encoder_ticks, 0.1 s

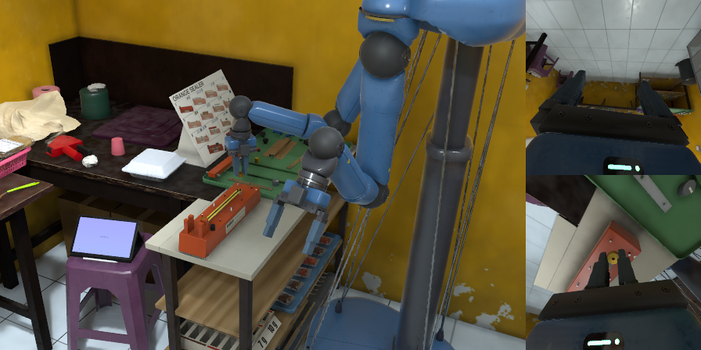R joints -21 18 90 0 -108 -105, 511 -50 123, 1 -1 -100, -81 -59 0, 19. L joints 66 -7 145 0 -104 0, 227 544 278, 23 52 -82, -91 41 0, 94. Torso joints 701. Base. Camera 44 1523 932, 21 -87 -45, -97 -25 2
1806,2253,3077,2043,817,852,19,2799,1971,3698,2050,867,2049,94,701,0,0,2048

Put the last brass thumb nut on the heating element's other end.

1768,2265,3054,2046,827,783,0,2799,1971,3698,2050,867,2049,94,701,0,0,2048
